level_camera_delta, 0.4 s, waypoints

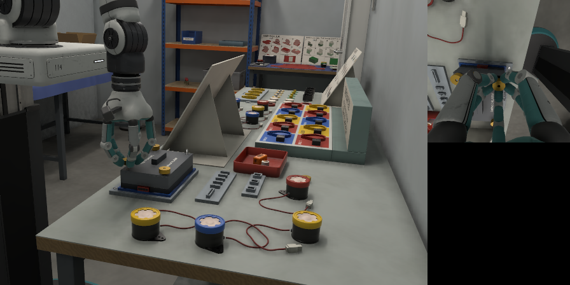R -174 289 860, 0 100 0, -43 0 90, 20, tips 0 -18 146, 17 -6 145, 11 15 146, -11 14 145, -17 -6 145. Base. Camera 1168, 1 28 96, 100 -4 0

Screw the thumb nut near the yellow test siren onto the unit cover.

R500501501500500500485t500506496i493503496m496491495r504494496l507501497 B500500500
